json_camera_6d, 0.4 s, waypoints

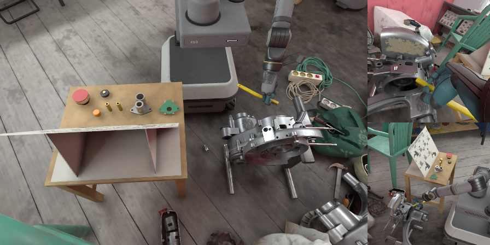R 319 -77 771, 33 61 72, -57 74 -36, 0, tips 15 29 90, 16 47 92, 6 38 52. Base. Camera 1099, -1 -48 -88
{"arm": {"position": [0.319, -0.077, 0.771], "rotation": [0.752, 0.288, -0.593, -0.569, 0.737, -0.364], "gripper": 0.000, "thumb": [0.015, 0.029, 0.090], "index": [0.016, 0.047, 0.092], "middle": [0.006, 0.038, 0.052]}, "base": [0.000, 0.000, 0.000]}

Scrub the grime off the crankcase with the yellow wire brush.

{"arm": {"position": [0.296, -0.096, 0.798], "rotation": [0.506, 0.501, -0.702, -0.843, 0.458, -0.280], "gripper": 0.000, "thumb": [0.019, 0.052, 0.073], "index": [0.021, 0.025, 0.074], "middle": [0.006, 0.038, 0.052]}, "base": [0.000, 0.000, 0.000]}
